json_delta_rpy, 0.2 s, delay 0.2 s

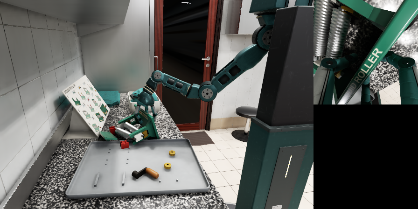R 251 513 926, 0 1 -100, 34 -94 -1, 48, tips 0 -27 154, 30 18 153, -30 17 152. Base. Camera -715 605 1358, 93 -15 -33, -15 -99 1

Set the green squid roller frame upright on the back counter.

{"arm": {"position": {"x": 1.1, "y": -0.4, "z": -5.8}, "grip": 0.30}}
